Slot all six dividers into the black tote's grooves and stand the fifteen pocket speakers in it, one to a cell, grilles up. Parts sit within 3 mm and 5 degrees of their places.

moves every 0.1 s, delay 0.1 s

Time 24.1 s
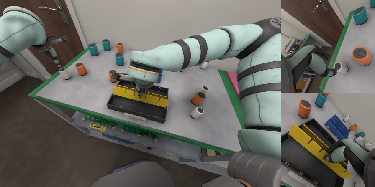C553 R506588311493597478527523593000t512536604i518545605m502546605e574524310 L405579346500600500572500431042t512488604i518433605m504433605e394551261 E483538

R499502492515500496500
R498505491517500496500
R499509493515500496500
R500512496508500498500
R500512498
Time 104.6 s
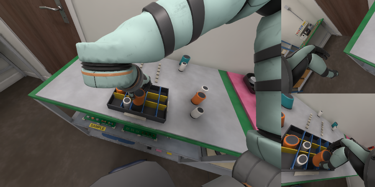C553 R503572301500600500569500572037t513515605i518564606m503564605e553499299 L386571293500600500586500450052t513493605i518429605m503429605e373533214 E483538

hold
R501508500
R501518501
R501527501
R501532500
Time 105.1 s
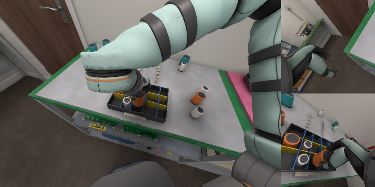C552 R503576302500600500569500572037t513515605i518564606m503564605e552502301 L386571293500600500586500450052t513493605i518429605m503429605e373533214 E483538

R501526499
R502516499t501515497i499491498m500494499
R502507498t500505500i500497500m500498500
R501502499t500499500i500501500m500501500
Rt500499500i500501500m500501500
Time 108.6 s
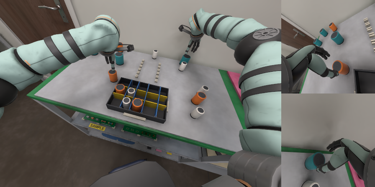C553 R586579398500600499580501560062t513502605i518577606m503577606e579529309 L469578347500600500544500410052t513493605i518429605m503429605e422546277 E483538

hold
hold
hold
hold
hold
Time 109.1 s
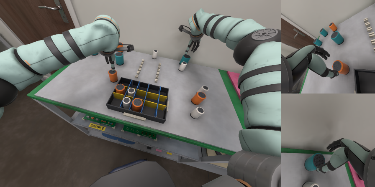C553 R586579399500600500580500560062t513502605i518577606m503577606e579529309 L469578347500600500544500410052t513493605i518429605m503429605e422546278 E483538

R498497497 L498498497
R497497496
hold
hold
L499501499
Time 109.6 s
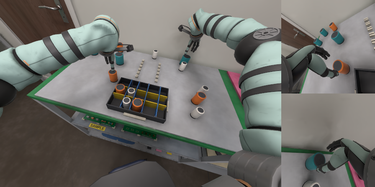C553 R585579398500600500580500560062t513502605i518577606m503577606e579528309 L468578347500600500544500410052t513493605i518429605m503429605e422546277 E483538

L500510499
L500519498t500497500i500503500m500503500
L500522498t500495500i500505500m500505500
L500521499i500505500
L500512499501500500500t500496500i500505500m500505500
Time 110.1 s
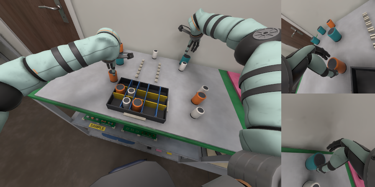C553 R585579398500600500580500560062t513502605i518577606m503577606e579529309 L469587347500600500544500410045t513490605i518432605m503432605e421551277 E483538

Lt500496500i500505500m500505500
Lt500496500i500505500m500505500
Lt499500500i499500500m501500500
Lt500493499i500504499m500501499
Lt501485498i500508499m500504499
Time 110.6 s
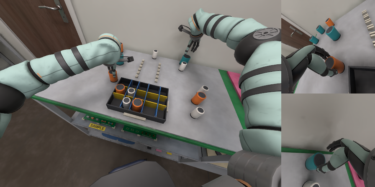C553 R585579398500600500580500560062t513502605i518577606m503577606e579528309 L469589347500600500544500410041t513489605i518435605m503436605e421553277 E483538

Lt502480496i500512498m500506498
hold
Lt502480496i499514498m500508499
L499496498i499514497
L499489498
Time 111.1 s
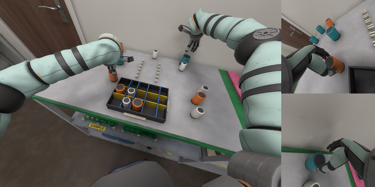C553 R585579398500600500580500560062t513502605i518577606m503577606e579528309 L469589347500600500544500410037t513486604i518436605m503437605e421553277 E483538

L500480498m501507498
L500468499
L501459497
L511462488
L523472478500501500500
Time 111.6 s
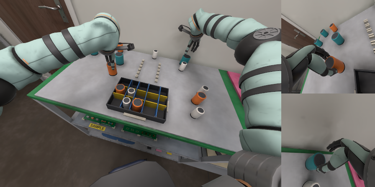C553 R585579398500600500580500560062t513502605i518577606m503577606e579528309 L470575346500600500544501410037t513486605i518437605m504437605e422546277 E483538

L532485470500502500500
L536494466500503500500
L539498464500503500500
L539499464499503500500
L539498464
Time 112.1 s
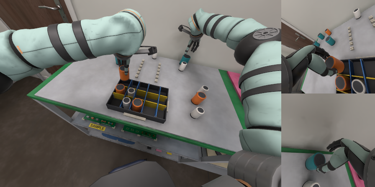C553 R585579398500600500580500560062t513502605i518577606m503577606e579529309 L489570330500600501540501408037t513486605i518437605m504437605e428536278 E483538

L538498464499502499500e526490502
L532498470500503499500
L524498477
L513498486
hold
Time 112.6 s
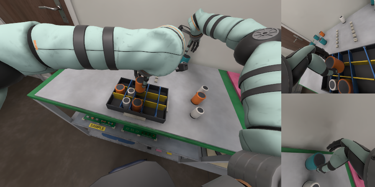C553 R585579398500600500580500560062t513502605i518577606m503577606e579529309 L506570315500600501537501407037t513487605i518437605m504437605e440529279 E483538

hold
hold
hold
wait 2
R499508497500501500500 L500510498500500501500
R498518497t500501500i500499500m501497500 L500523498500500502500t500480496
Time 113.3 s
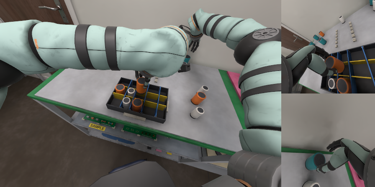C553 R585579398500600500580500560062t513502605i518577606m503577606e579529309 L506571314500600501537500407037t513486605i518437605m504437605e441529279 E483538

R498522497t500503500i500497500m501495500 L500531499
R498520497 L499532499e500529505
R499510497t500503500i500497500m500495500 L499526498
R499501497t500503500i500497500m500495500 L499516498t501485497i500509498m500505498
Rt499503500i500496500m500495500 L499507498t500495500i500503500m500502500
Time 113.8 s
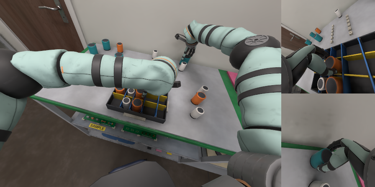C553 R585589398500600500581500559056t513504605i518574606m504572606e580533310 L506586314498600500537501407037t512487605i518437605m504437605e442539281 E483538

Rt499503500m500495500 L499502498t500501500i500499500m500499500
Rt500499500i500496500m500500499 L499500499t500501500i500499500m500499500
Ri500496500 Lt500501500i500498500m500498500
Ri500496500 Lt500502500i500498500m500498500
Rt500502500i500499500m500499500 L500496498t500505500i500495500m500494500
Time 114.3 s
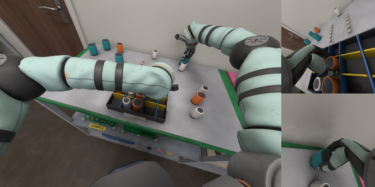C553 R585589398500600500581500559051t513505605i518569606m504569605e580533310 L506589315499600500537501407041t512489605i518435605m503435605e442541281 E483538

Rt500510500i500495499m500496500 L500488498i500494500m500493500
R499496498t501518498i500490498m500494499 L498480500500501500500t500501500i500498500m500497500
R500489498t501520498i499488498m500493499 L493477508500505500500t500504500i500495500m500494500
R499479498t501520497i499487498m500492498 L487479516500510500500t500505500i500494500m500494500
R499466497 L482487524500514500500
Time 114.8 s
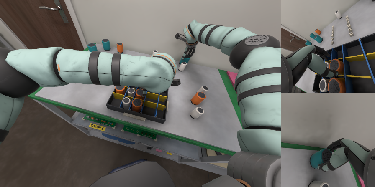C553 R585588398500600500581500559047t513507605i518567605m504568605e579532310 L505582316498600500534501406051t512493605i518429605m503429606e440537280 E483538

R497457495 L479495528500516499500e478533500
R489462483500501500500i500487498m500492499 L478498529500517499500e479534498
R480473470 L477498530501517500500
R475484460500502500500 L478498530501518500500
R471493455 L478499529501518500500
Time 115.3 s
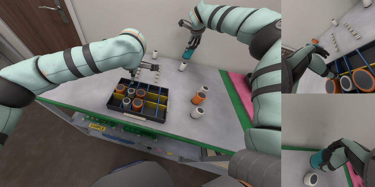C553 R580571392500600500581500559047t513507604i518567605m503567605e583520305 L494579332499600500505500400061t512498605i518424605m503423605e428550279 E483538

R469498455499502500500 L478499530501517500500
R469499455499502500500 L478499530500517499500
R469499454499502500500 L478498530500517499500
R469498454499502500500 L478498529501517500500
R469497454 L479498529501517500500
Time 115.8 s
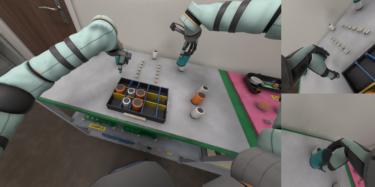C553 R565570368500600501583499556047t513507604i518567605m503567605e591511296 L482579349500600499472499404062t512498605i518424605m503423605e424556278 E483538

R469498454499502501500 L480498529501517500500
R469498455 L483498524501515500500
R469498455499502500500 L487498517501511500500
R468498454499502500500 L493497508501506500500
R468498454499502500500
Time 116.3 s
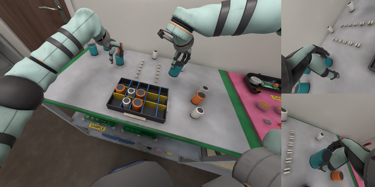C553 R548570344500600501585500553047t513507604i518567605m503567605e590506293 L472579364500600499447499416062t512498605i518424605m503423605e431553280 E483538

R468498454499502500500
R468499454499502500500
R469499455499502500500
R469499455499502500500
R468498454
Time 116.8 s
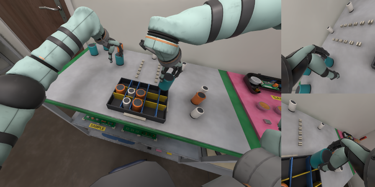C553 R532570320500600501586499550047t513507604i518567605m503567605e580501295 L472579365499600500445500416062t512498605i518424605m503423605e432553280 E483538

R469498455499502501500
R474499461
R480499470
R488499483499501500500
R496499493
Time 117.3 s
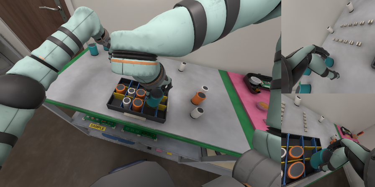C553 R518570299500600501588500548047t513507604i518567605m503567605e564499298 L472579365500600500445500416062t512498605i518424605m503423605e432553280 E483538

hold
hold
hold
hold
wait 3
R500499500 L501498498
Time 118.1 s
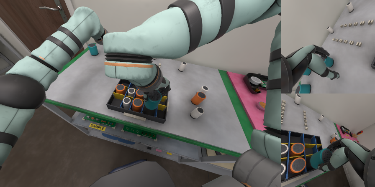C553 R517570298500600500588500548047t513507604i518567605m503567605e562499298 L472579365500600500445500416062t512498605i518424605m503423605e432553280 E483538

hold
hold
hold
R501501500498500499500
R501505501496500498500
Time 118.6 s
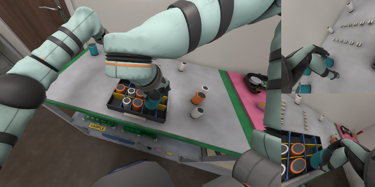C553 R517571298501600499588500548047t513507604i518567605m503567605e562500298 L472579365500600500445500416062t512498605i518424605m503423605e432553280 E483538

R500513500
R500521499
R500527499
R500528498t500520498i499487498m501491498
R500522498
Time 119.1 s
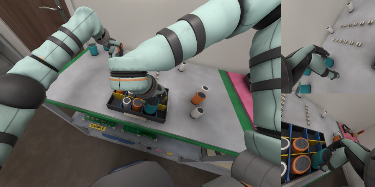C553 R517582299502600496588500548047t513507604i518567605m503567605e560505302 L472579365500600500445500416062t512498605i518424605m503423605e432553280 E483538

R500515498t500515499i499490499m501494499
R500508499t500505500i500497500m500498500 L500498497
R500502499t501500500i500501500m499501500
R500499499t501499500i500502500m499502500
Rt500499500i500502500m500502500
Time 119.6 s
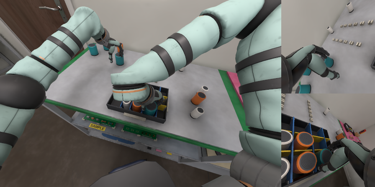C553 R517588298502600497588500548050t513505605i518568605m503568605e557511306 L472579365499600500445500416062t512498605i518424605m503423605e432553280 E483538

Rt500498500i500502500m500503500
R500497499t500495500i500507500m500507500
R500489499t500495500i500507500m500507500
R501480501t500504500i500496500m500496500
R508477510500501500500t500509500i500495500m500495500
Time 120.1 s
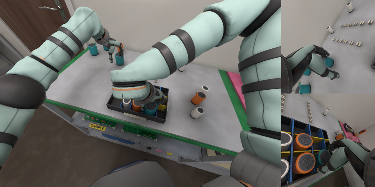C553 R517585299502600496588500548062t513501605i518575605m503575605e558509305 L472579365500600500445500416062t512498605i518424605m503423605e432553280 E483538

R516479522500503500500t500511500
R523487533500504500500t500504500i500497500m500496500
R528495540501505500500t500504500
R530499542501505500500t500504500i500496500
R529499542502505500500t500501500i500499500
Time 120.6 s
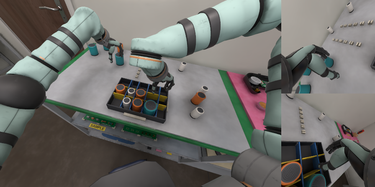C553 R528579315501600496591501541044t513511605i518567605m503567606e571505300 L472579365500600500445500416062t512498605i518424605m503423605e432553280 E483538

R529499542502506499500t500503500i500497500m500498500
R529499542502505499500t499500500i500501500m500500499
R529499543502505500500i500501500
R529499542501505500500t500499500m500501500
R529499542501505499500
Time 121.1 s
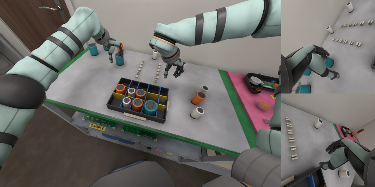C553 R544579339500600497595501532041t513513605i518566605m503566605e582507299 L472579365499600500445500416062t512498605i518424605m503423605e432553280 E483538

R529499542502505499500
R529499542502505500500
R529499542502505500500
R529499542502506499500
R528498542502505499500
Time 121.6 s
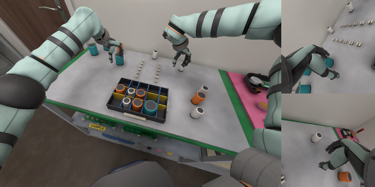C553 R560579363500600498598501522042t513512605i518567605m503567605e582512301 L472579365499600500445500416062t512498605i518424605m503423605e432553280 E483538

R528498543502505500500
R527499541502505500500
R523499534502504499500
R517499526502503499500
R508499513
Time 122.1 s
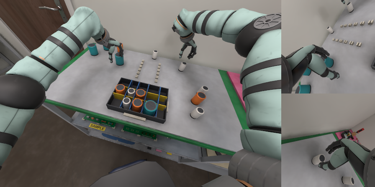C553 R574579384500600499599501513042t513512605i518567605m503567605e574522308 L472579365499600500445500416062t512498605i518424605m503423605e432553280 E483538

R501499503
R499498498 L499498497
hold
R499498498
B500501499
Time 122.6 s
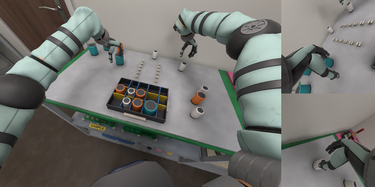C553 R576579387500600500599500512042t513512605i518567605m503567605e571525310 L472579365499600500445500416062t512498605i518424605m503423605e432553280 E483538

B504507494
B511517484
B519528473
B525538465
B530546459
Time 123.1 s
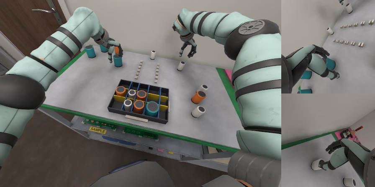C553 R575579387500600500599500512042t513512605i518567605m503567605e569526312 L471579365499600500445500416062t512498605i518424605m503423605e431553279 E483538

B533549455
B533549454
B531546457
B526539463
B520530471
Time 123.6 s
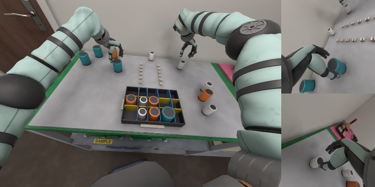C553 R576579387500600500599500512042t513512605i518567605m503567605e572525311 L472579365500600500445500416062t512498605i518424605m503423605e434553278 E483538

B513520481
B506509492
hold
hold
hold
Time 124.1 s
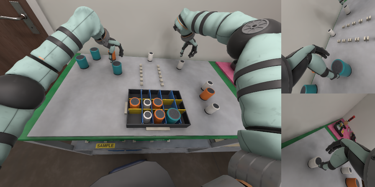C553 R576579387500600500599500512042t513512605i518567605m503567605e571525310 L472579364499600500445500416062t512498605i518424605m503423605e432553280 E483538

hold
hold
hold
hold
hold
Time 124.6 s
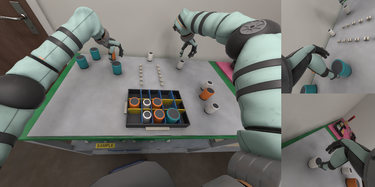C553 R576579387500600500599500512042t513512605i518567605m503567605e571525310 L472579365500600500445500416062t512498605i518424605m503423605e432553280 E483538

R496509497
R493520496t500503500i500497500m500497500
R495523497t500505500i500495500m500495500
R498520498t500505500i500495500m500495500
R499511497t500505500i500495500m500495500
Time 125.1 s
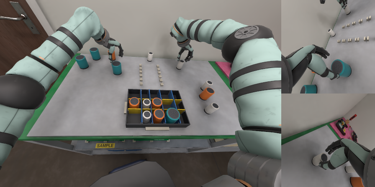C553 R574588387500600500599500512036t513515605i518563606m503563605e571528311 L472579365500600500445500416062t512498605i518424605m503423605e432553280 E483538

R500502497t500505500i500494500m500495500
Rt500505500i500494500m500495500 L499498497
Rt500501500i500499500m500499500
Rt500509498i500495499m500498499
Rt501517495i499491497m500496498
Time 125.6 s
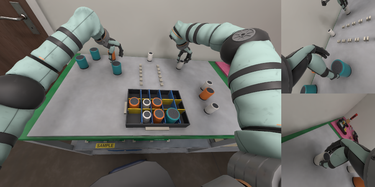C553 R574590387500600500599500512029t513518605i518559606m503560606e571530312 L472579365499600500445500416062t512498605i518424605m503423605e432553280 E483538

Rt501521494i499488496m500494498
Rt501519495
Rt501519495i499486497m501492498
R499496498
R499489498
